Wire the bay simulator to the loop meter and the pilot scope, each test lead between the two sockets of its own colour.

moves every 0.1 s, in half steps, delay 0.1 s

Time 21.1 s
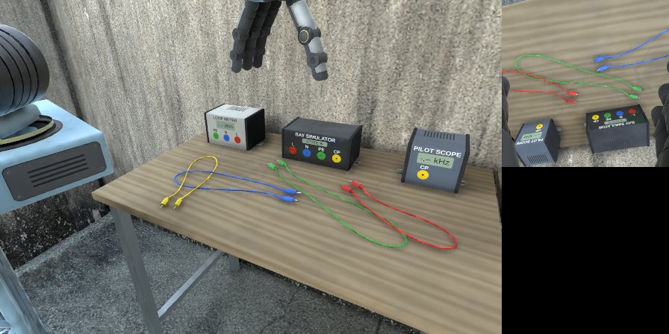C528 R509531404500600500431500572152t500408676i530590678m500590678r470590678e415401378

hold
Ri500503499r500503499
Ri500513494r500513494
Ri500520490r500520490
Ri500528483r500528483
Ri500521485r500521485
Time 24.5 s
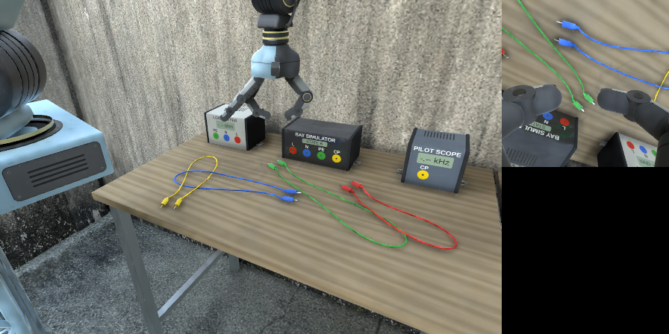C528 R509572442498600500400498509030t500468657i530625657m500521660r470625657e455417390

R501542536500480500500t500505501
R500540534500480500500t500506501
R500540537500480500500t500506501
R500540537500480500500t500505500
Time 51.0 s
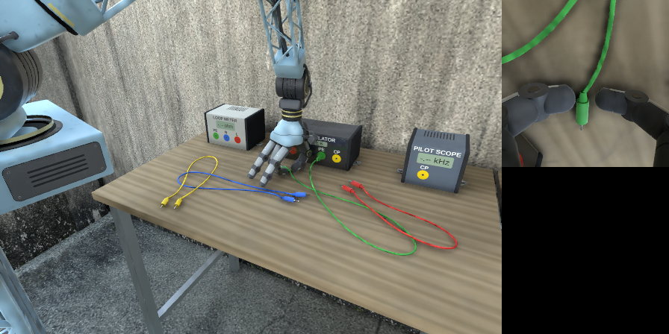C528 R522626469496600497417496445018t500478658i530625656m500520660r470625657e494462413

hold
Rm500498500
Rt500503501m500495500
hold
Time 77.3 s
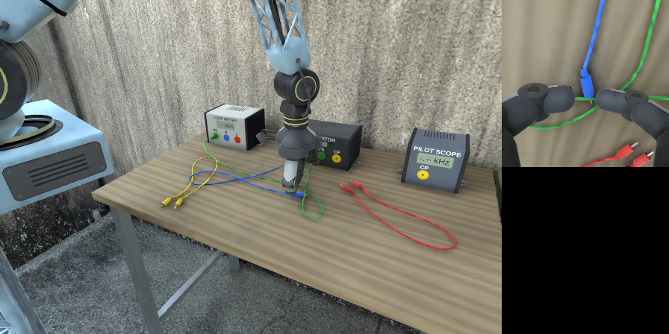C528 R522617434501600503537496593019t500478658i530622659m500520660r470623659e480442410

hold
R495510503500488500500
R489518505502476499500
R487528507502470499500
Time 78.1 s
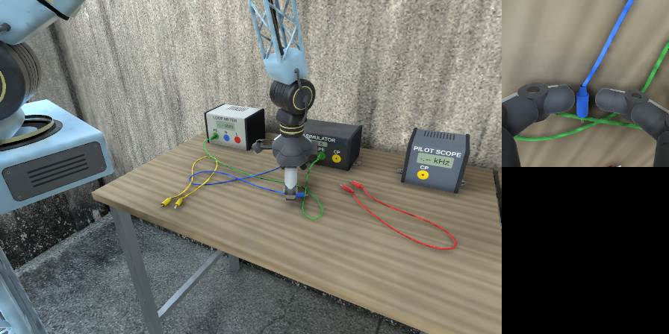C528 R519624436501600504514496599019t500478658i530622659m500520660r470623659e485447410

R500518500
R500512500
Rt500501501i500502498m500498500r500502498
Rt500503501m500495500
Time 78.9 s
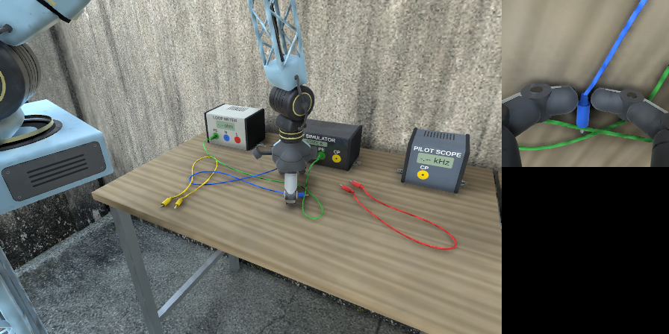C528 R519626435501600504513496599010t500481656i530621660m500514660r470622660e486449411

Rt500503501m500496500
Rm500496500
Rt500503501m500499500
Rt500500501m500498499r500502498
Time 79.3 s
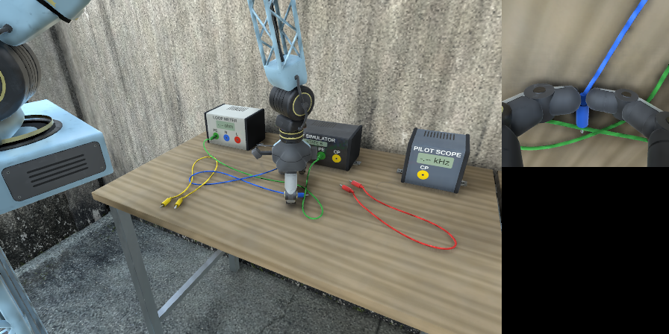C528 R519626436501600504513496599003t500484657i530621660m500510660r470622660e486449411

Rt500502500i500500499m500495498r500499500
Rt500503499i500495504m500492496r500495504
R498504501i500493506r500493506
R498496501i500494505r500494504
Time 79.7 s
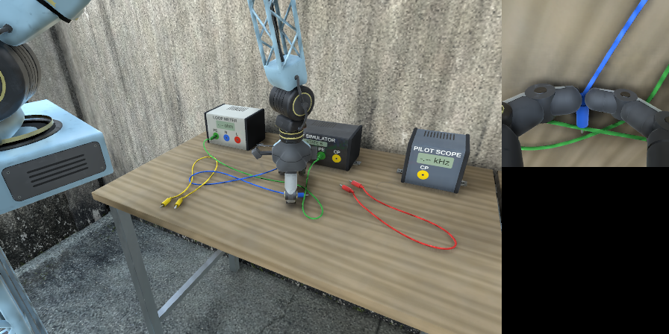C528 R519626436501600504513496599001t500484656i530616664m500509659r470616665e486449411

R500486500i500494504r500495504
R500472500t500502500m500495498
R500460500i500499500m500496498r500496503
R500450500i500505496m500497499r500499500
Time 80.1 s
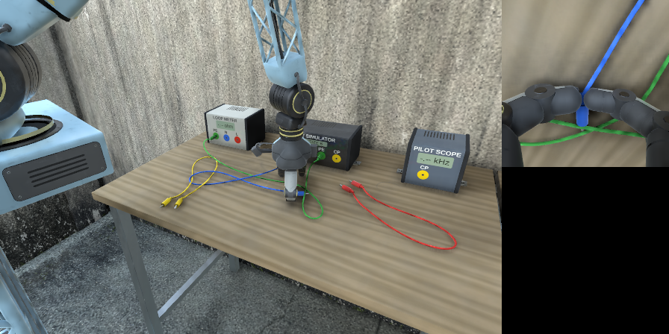C528 R519623436501600504513496599001t500484657i530606672m500509660r470611668e483445409

R500448500i500508495r500503498
R500464500i500509494r500503497
Rm500496498r500501499
hold
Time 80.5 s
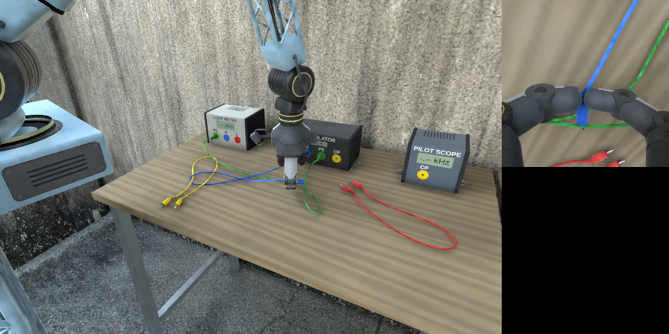C528 R519614436501600504513496599001t500484657i530611668m500509660r470611668e479440407

Ri500503498r500497502
hold
R495490506500494500500
R487476517500486500500
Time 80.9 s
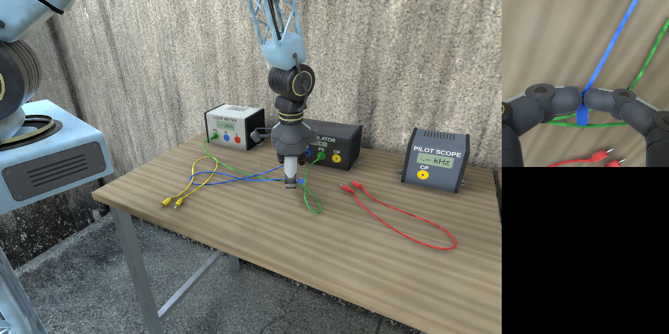C528 R519615436501600504513496599001t500484657i530614666m500509660r470609669e479440407

R468466535500478500500
R447472553500470500500e462474530
R431484569499464498500e461480545
R426494578499460498500r500499500e463488551
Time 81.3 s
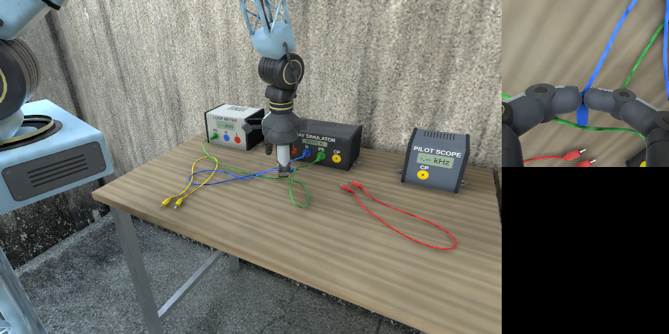C528 R510609446500600504493496600001t500484657i530614666m500509660r470608669e472435412

R421500579499460498500
R421500579500460497500r500498501
R418502578502460499500t500503499i500499500m500495498r500497502
R420502577502462499500
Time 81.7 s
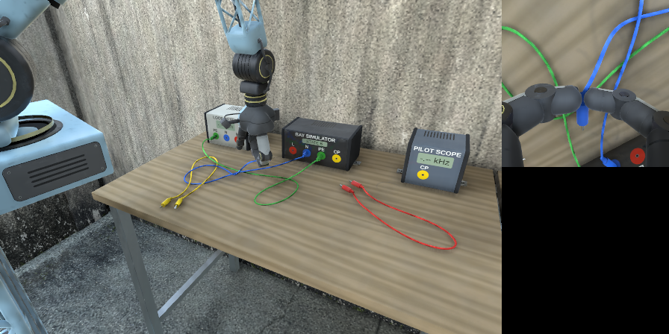C528 R496609459501600504468496595001t500484657i530614666m500509660r470607670e466434420

R423502578502462499500i500499500r500497502
R421500579502460499500m500495497
R418500578502460499500i500504497r500498501
R420502577502462499500
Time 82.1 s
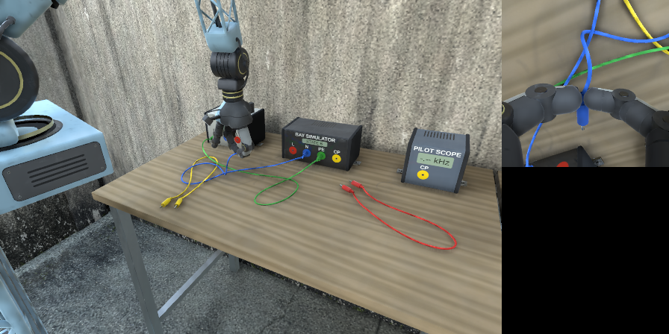C528 R478609477501600505441496581001t500484658i530607671m500508660r470603672e457434433

R421502579503462498500i500506496r500500499
R421502579502460499500i500507495r500502499
R423502578502462499500r500504498
R429504576502464499500i500505496
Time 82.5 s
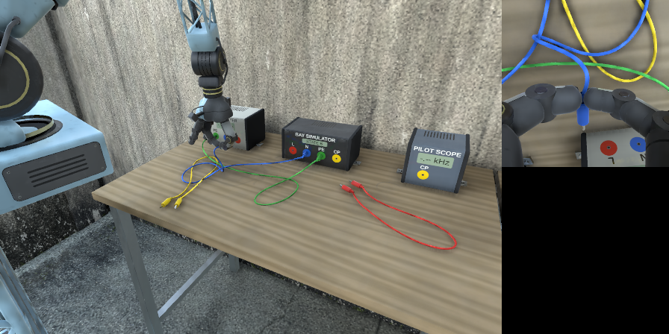C528 R462609493500600506421496562001t500484658i530610669m500508660r470605671e450435442

R449514569502472499500r500502499
R475524562502480499500
R500530552503490500500
R515530541i500504497
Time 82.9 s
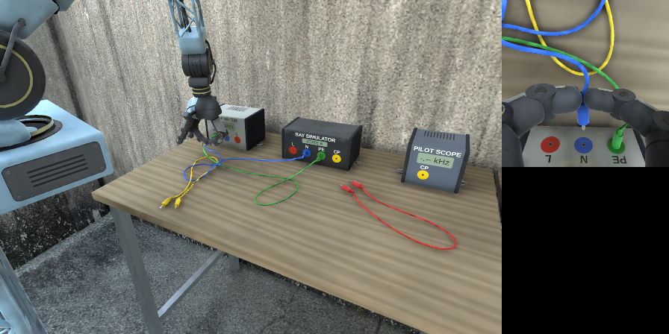C528 R456614506500600507413497549001t500484658i530610669m500508660r470607670e448441451

R516522526i500503498r500498501
R508512511500500500500i500504497m500496498r500499500
hold
Rr500501499
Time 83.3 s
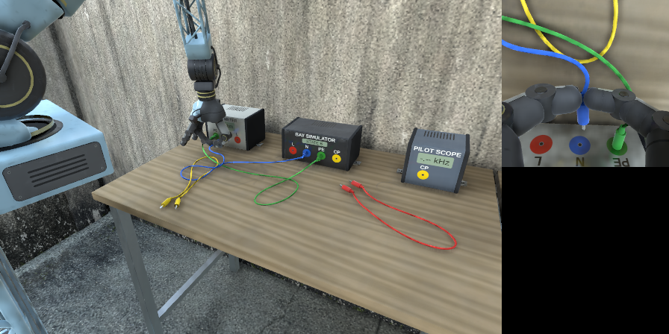C528 R458617509500600507413496548001t500484658i530612668m500509660r470605671e450444453

R500500497r500502499
hold
hold
R508498511
R519498523
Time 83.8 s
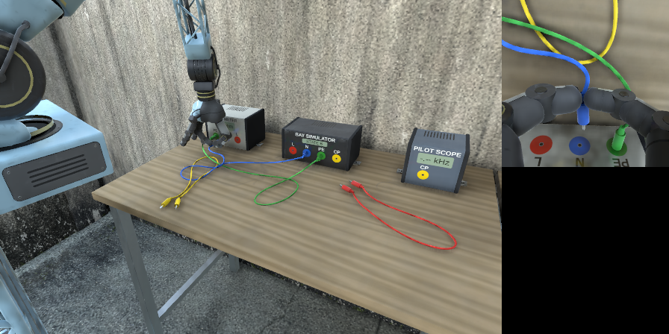C528 R458617509500600507413496548001t500484658i530611668m500509660r470607670e450444453

R524498530
R520498528
R512500521
R508506514502500499500
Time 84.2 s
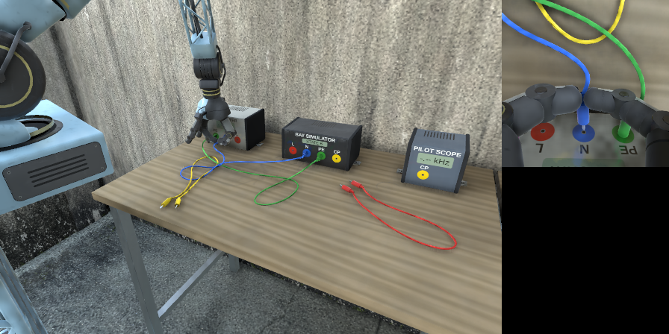C528 R462616514500600507413496549001t500484658i530611668m500509660r470607670e453447453

R504510509
R503508508
R503504508
R505502507
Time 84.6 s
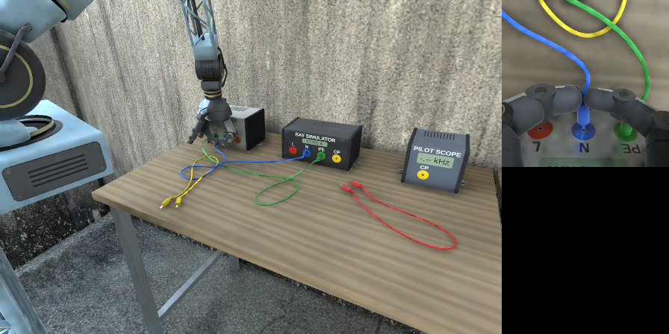C528 R463618516500600507413497549001t500484658i530611668m500509660r470607670e453448455

R502500506500496500500
R499498506500494500500
R498498504502492499500
R498498504502492499500i500504497
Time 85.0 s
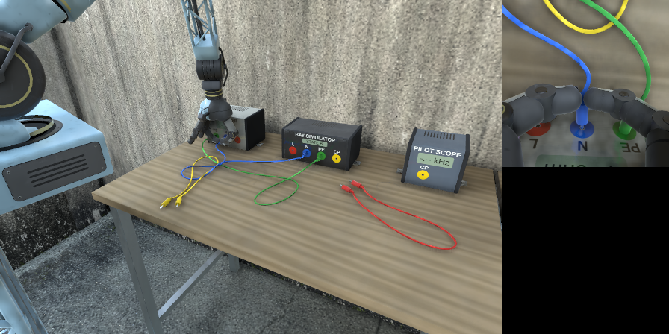C528 R463618517500600508411497546001t500484658i530611668m500509660r470607670e454449455

R498498504502492499500i500503498m500495497r500498501
R498498504500494500500t500504498i500502498r500497502e497500502
R500498503500496500500r500497502
Ri500501499r500499501
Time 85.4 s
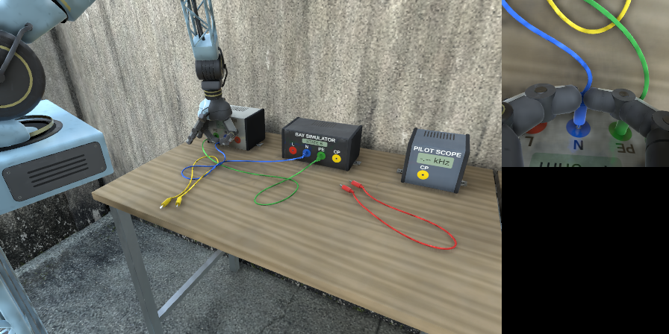C528 R462618518500600508409497542001t500484658i530612667m500508660r470605671e454449455

Ri500497502r500501499
Rr500502499
Ri500497502
R501498504i500501499r500505497
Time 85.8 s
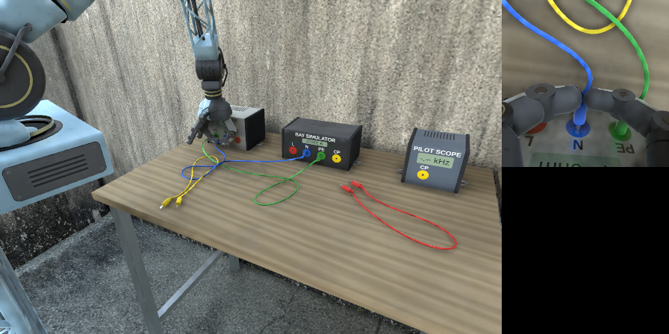C528 R463618518500600508409497542001t500484658i530610669m500508660r470606671e454449455

R501498509i500504497r500507495
R501498512i500505496r500508495
R500498514i500505496r500506496
R502498513i500504497r500504497
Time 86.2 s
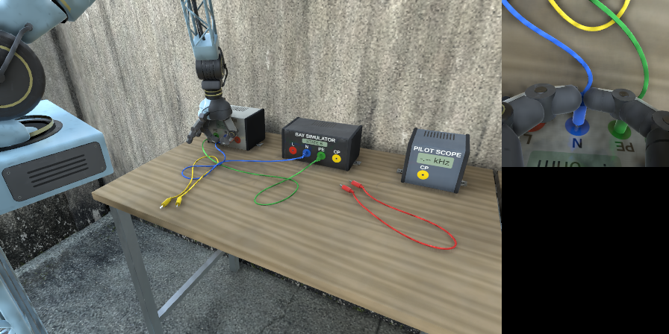C528 R463618519500600508409497542001t500484658i530614665m500508660r470615665e454450455

R505496514
R506496515i500502499r500502498
R507498517
R508498519
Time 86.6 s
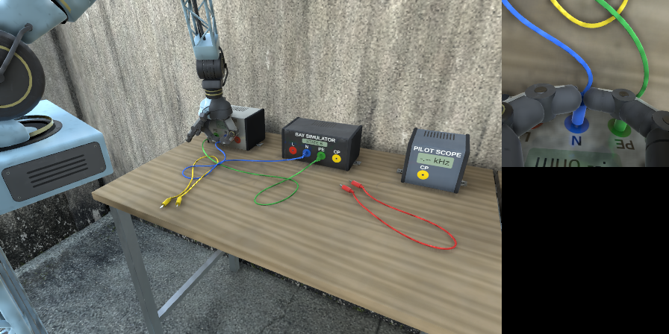C528 R463618520500600507409497542001t500484658i530617663m500508660r470617663e454450456

R508498519
Rt500505497m500493496r500500501
hold
R505498511t500506497i500499501m500491495r500497502
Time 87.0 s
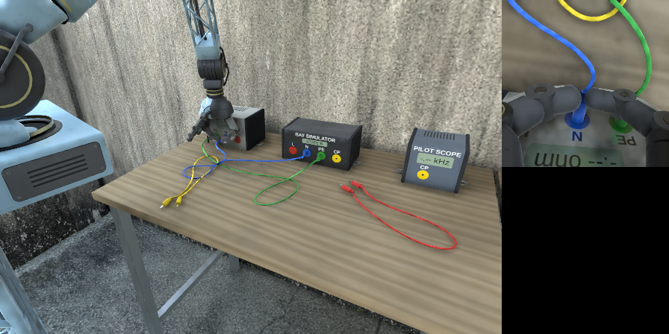C528 R464618521500600508409497542002t500484658i530617663m500509660r470618663e454451456

Rm500490495r500501499
hold
Rt500507496i500501499m500489494r500505496
R502498506t500508495i500501499m500488493r500503498
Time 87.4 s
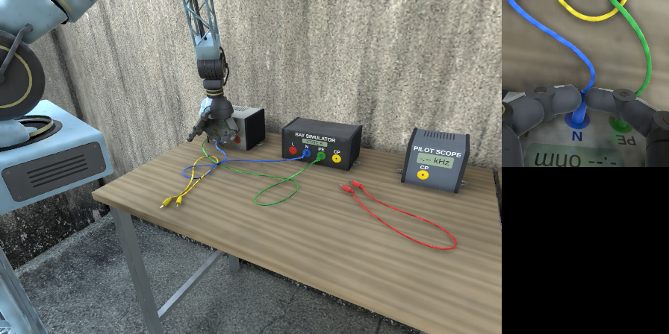C528 R464618521500600508409497542002t500484659i530617664m500509661r470615665e454451456

R501500502i500499500r500501499
R499500498t500509495i500495503m500487492r500499501
R498500497i500492506m500486492r500496503
Ri500492505m500488493r500493505
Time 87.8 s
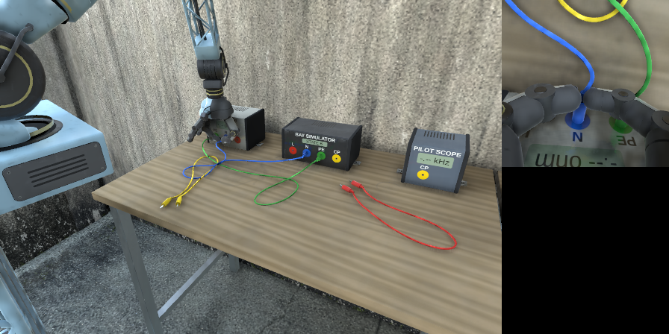C528 R464618520500600508409497542001t500484659i530614665m500508660r470616665e454450456

R499500498i500492505m500489494
R500500500t500508495i500492505m500490494r500495503
R501500502t500508496i500493504m500491495r500496502
Rt500505497i500501499m500496497r500502498
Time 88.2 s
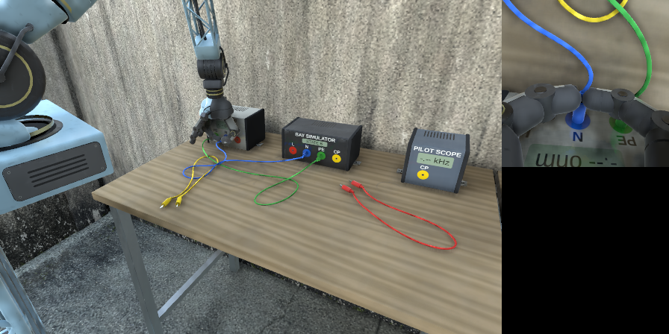C528 R464618520500600508409497542001t500484659i530604672m500507660r470608670e454450456

R503500500t500499498i500514491m500505499r500512492
Rt500495499i500518488m500511500r500515489
Rt500494500i500516489m500512501r500513489
Ri500510492m500509501
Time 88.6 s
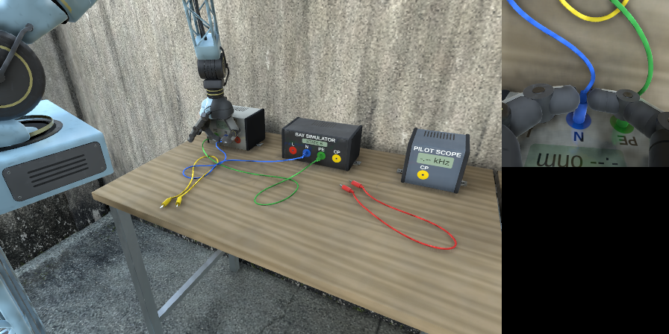C528 R464618521500600508409497541009t500481658i530617664m500514659r470619662e454450455

Rm500503500
Rt500499500
R498490494r500501500
R496474488
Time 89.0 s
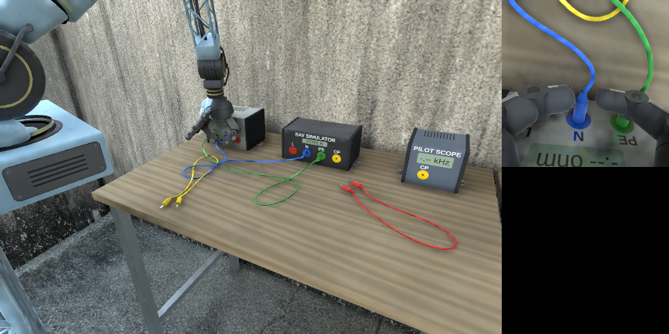C528 R464618520500600508409497541018t500478658i530624658m500520660r470624657e454450455

R494454475
R495440459500498500500
R516446447498492501500
R552466436498484501500
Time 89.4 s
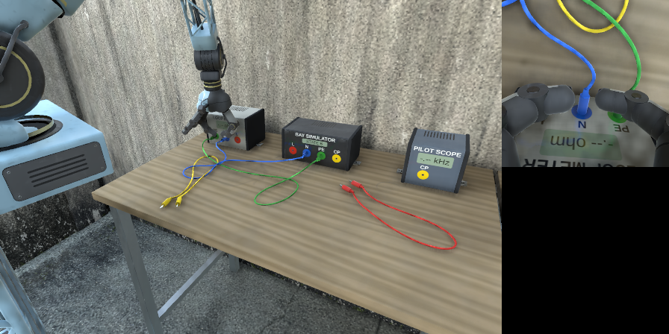C528 R464607513500600508408497539019t500478658i530624657m500520660r470625657e453441446

R586490431498478501500
R599500429498474501500
R599502432497474502500
R599502432497474502500
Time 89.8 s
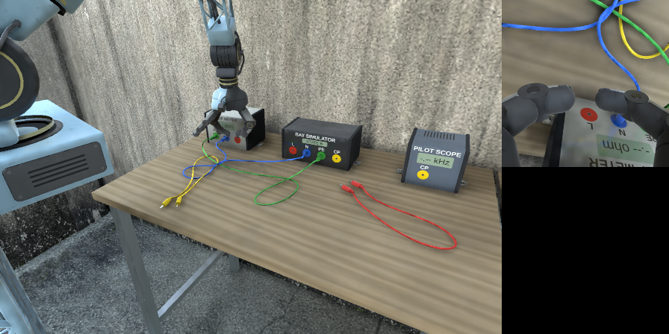C528 R479606501499600507403497526019t500478658i530624657m500520660r470625657e463440436

R600504433498474501500
R601504432498476501500
R599502432497476500500
R600504433497476500500
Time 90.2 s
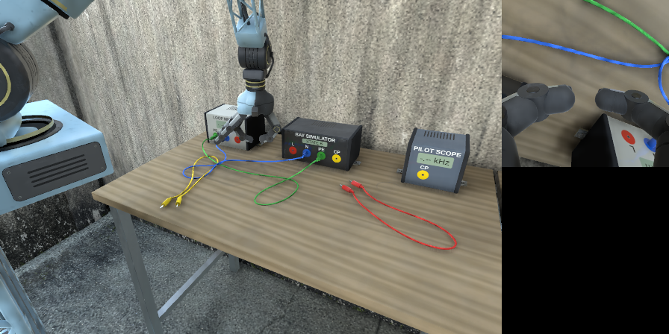C528 R499606487496600505400496508019t500478658i530624657m500520660r470625657e478444420

R598502434499474498500
R600504433499474498500
R599502432497474500500
R599504432497476500500
